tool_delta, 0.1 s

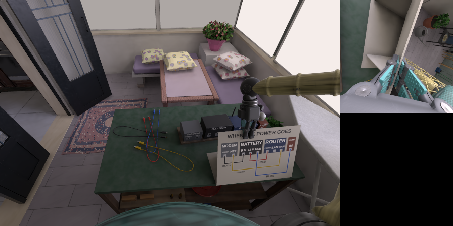R 377 609 457, 7 87 -48, 9 -49 -87, 3. Base. Head -12 45. Camera 851, 0 71 71, 100 0 0

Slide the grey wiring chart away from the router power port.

R500500501500500500524 B500500500
